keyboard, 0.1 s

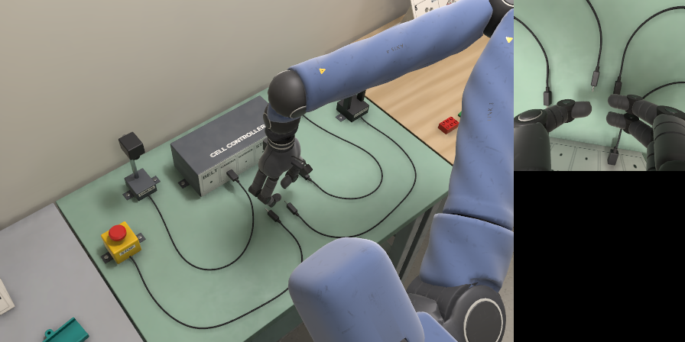R 48 1088 796, 0 100 0, -70 0 -71, 22, tips 0 -23 159, 15 22 160, -15 22 160. Base. Camera 1147, 0 79 62, 100 1 0

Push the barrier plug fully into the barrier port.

> d8 f2 s4
